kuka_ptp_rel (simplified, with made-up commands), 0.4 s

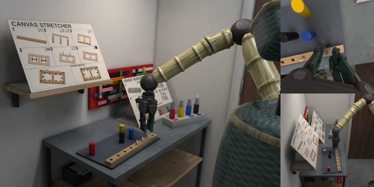R joints 141 23 32 108 -47 -55 62, 701 -138 877, -1 -1 -100, -28 -96 1, 24. Torso joints 466. Base. Camera -167 715 1368, 71 -65 -25, -66 -75 5

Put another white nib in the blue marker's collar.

PTP_REL {A1 -0.40, A2 -0.16, A3 -0.43, A4 0.26, A5 -0.31, A6 0.84, A7 0.14}
